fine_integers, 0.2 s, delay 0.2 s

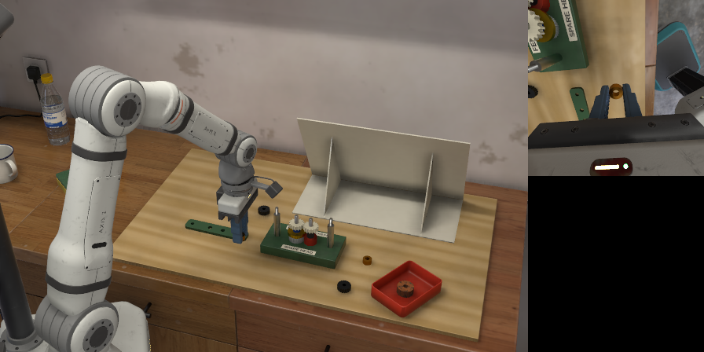R 393 278 103, 0 0 -100, -53 -84 0, 20. Base. Camera 230 -961 1077, 15 82 -55, 98 -19 -2
39342,27798,10300,-30129,8737,35,1981,0,0,0

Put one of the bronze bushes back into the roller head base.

46475,29671,14356,-30157,8745,70,1496,0,2,-1
